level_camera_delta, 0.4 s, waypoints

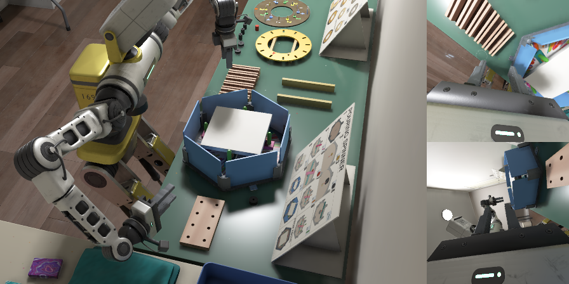R -166 1036 860, 57 0 82, 0 100 0, 30. L -2 1035 1455, 1 100 0, 24 0 -97, 50. Base. Camera 1227, -3 70 71, 100 5 0

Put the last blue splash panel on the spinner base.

done
